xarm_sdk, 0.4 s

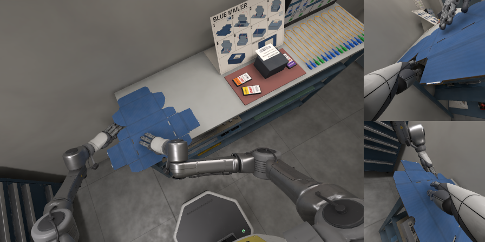R 527 39 885, -1 -1 -100, 84 54 -1, 40, tips 30 104 101, 29 155 105, 5 166 110, -19 156 105. L 719 249 808, 10 -17 -98, -52 83 -19, 40, tips 30 -105 101, 29 -155 104, 5 -166 110, -19 -157 105. Base. Camera 279 -17 1786, 35 -11 -93, -46 -88 -7
right.set_servo_cartesian([527.0, 38.6, 884.7, -179.4, 0.1, 122.4])
right.set_gripper_position(326)
right.move_thumb(30.4, 104.4, 101.4)
right.move_index(28.9, 154.8, 104.7)
right.move_middle(4.7, 166.0, 110.2)
right.move_ring(-19.1, 156.4, 105.0)
left.set_servo_cartesian([718.5, 249.1, 808.3, -168.8, -0.4, -147.9])
left.set_gripper_position(326)
left.move_thumb(30.5, -104.8, 101.0)
left.move_index(28.6, -155.4, 104.0)
left.move_middle(5.0, -166.1, 109.8)
left.move_ring(-18.8, -157.3, 104.8)
base.move(0.0, 0.0, 0.0)

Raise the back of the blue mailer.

right.set_servo_cartesian([523.6, 48.6, 857.2, -180.1, -0.1, 122.0])
right.set_gripper_position(330)
right.move_thumb(30.1, 104.5, 101.5)
right.move_index(29.0, 155.1, 104.1)
right.move_middle(4.7, 167.3, 107.8)
right.move_ring(-19.0, 156.8, 104.7)
left.set_servo_cartesian([723.7, 240.9, 805.4, -169.0, 0.0, -147.8])
left.set_gripper_position(323)
left.move_thumb(30.2, -105.0, 101.1)
left.move_middle(5.1, -166.2, 109.7)
left.move_ring(-18.9, -158.9, 103.4)
base.move(0.1, -0.1, 0.0)
